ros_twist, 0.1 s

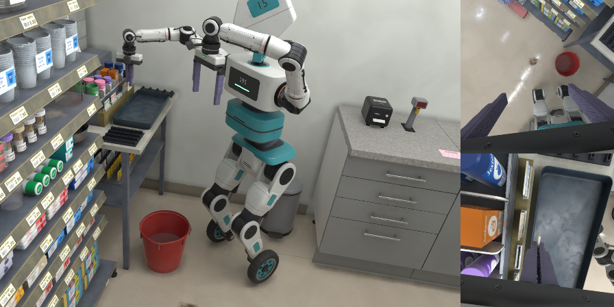R 365 -664 144, -1 0 -100, -70 71 1, 3. L 428 106 381, 0 0 -100, 0 -100 0, 128. Base. Camera 1307 1252 952, -59 -64 -49, -78 62 12

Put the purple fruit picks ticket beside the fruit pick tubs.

right_twist: {linear: {x: 0.176, y: 0.025, z: -0.005}, angular: {x: 0.00, y: 0.00, z: 0.00}}
right_gripper: {position: 0.000}
left_twist: {linear: {x: 0.000, y: 0.000, z: 0.000}, angular: {x: 0.00, y: 0.00, z: 0.00}}
left_gripper: {position: 0.128}
cmd_vel: {linear: {x: 0.000, y: 0.000}, angular: {z: 0.00}}
